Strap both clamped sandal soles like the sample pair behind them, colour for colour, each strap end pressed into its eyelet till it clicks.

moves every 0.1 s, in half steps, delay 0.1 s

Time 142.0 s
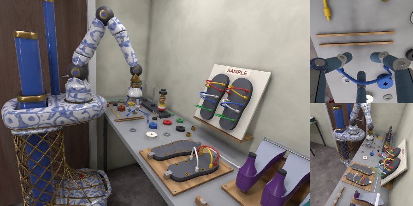C517 R473596506500600500600500496040t500472647i524514647m476514647e427466503

hold
hold
hold
hold
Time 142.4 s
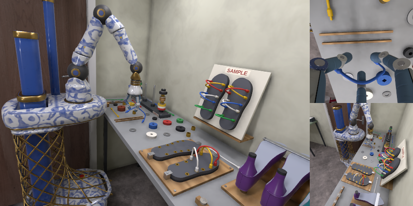C517 R473594506500600500600500496040t500472647i524514647m476514647e425465503

R502512499t500495500i505502500m496502500
R503526497t500490500i509505500m492505500
R506536495
R508540494
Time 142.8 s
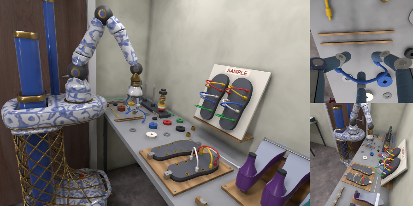C517 R473596506500600500600500496049t500467647i528516647m472516647e427467503

R510540490492500496500
R511538488482500491500
R511532486476500486500
R513524484475500485500
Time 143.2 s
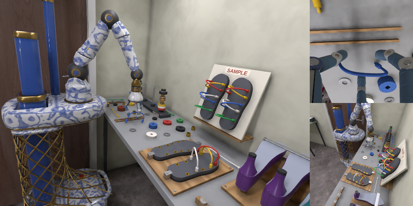C517 R475605504502600494600497496060t500462647i533519647m468519647e434471507

R515518480475498485500
R517514476473498486500
R517510473478500489500
R520508474485500491500
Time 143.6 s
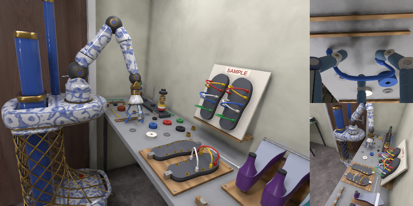C517 R478609499512597477599487498060t500462647i533519647m468519647e436475522

R517506473491500495500
R514504479
R507502486
R503500495
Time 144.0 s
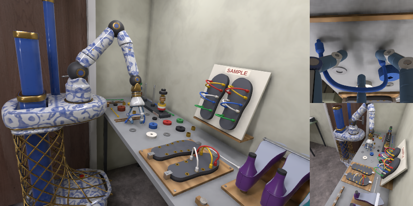C517 R482610494516594470599483499060t500462647i533519647m468519647e438479528

hold
hold
hold
hold
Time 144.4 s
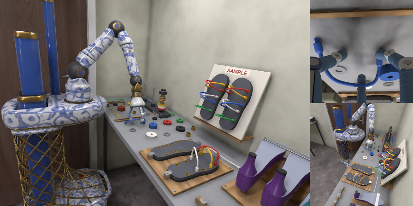C517 R482610493516594470599483499060t500462647i533519647m468519647e438479528

hold
hold
hold
hold
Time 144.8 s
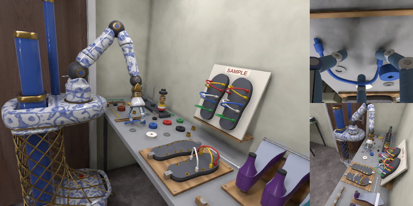C517 R482610493516594470599483499060t500462647i533519647m468519647e438479528

hold
hold
R503500469497500497500t500501500i499499500m501499500
R504500442495500497500t500506499i492495498m508495498
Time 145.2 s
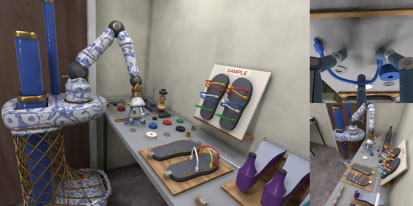C517 R482610493516594470599483499060t500462647i533519647m468519647e438479528

R505500452495500497500t500503500i498499500m502498500
R502500480t500506499i493496498m507495498
Rt500499500i502501500m498501500
hold
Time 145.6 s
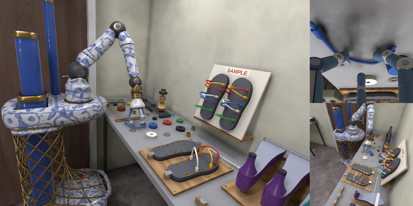C517 R483610485518593467598481500050t500466646i529516646m472516646e440480527

Ri503502501
hold
hold
hold
